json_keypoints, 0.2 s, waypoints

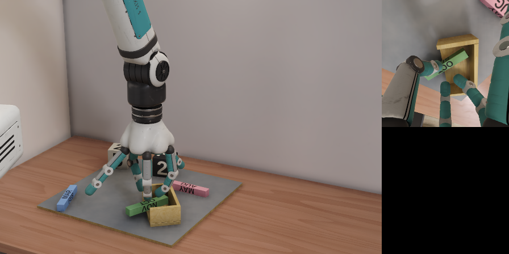R 503 -228 60, -1 0 -100, -72 -70 0, 28, tips 0 -22 147, 111 -36 131, 13 18 147, -13 18 147, -113 -36 129. Base. Camera -652 -427 618, 94 9 -34, 10 -100 1
{"arm": {"points": [503.4, -229.0, 180.3, 519.9, -211.8, 60.2, 485.4, -245.2, 60.3], "thumb": [0.0, -21.6, 146.7], "index": [111.0, -36.1, 130.9], "middle": [12.9, 18.2, 146.7], "ring": [-13.1, 17.9, 147.0], "little": [-112.7, -36.4, 129.4]}, "base": [0.0, 0.0, 0.000]}

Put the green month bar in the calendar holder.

{"arm": {"points": [503.6, -228.6, 178.9, 520.1, -211.7, 58.9, 485.4, -244.9, 59.0], "thumb": [0.0, -21.5, 146.7], "index": [112.2, -36.2, 129.9], "middle": [12.8, 18.2, 146.8], "ring": [-13.0, 17.9, 147.0], "little": [-112.0, -36.2, 130.1]}, "base": [-0.1, -0.1, 0.000]}
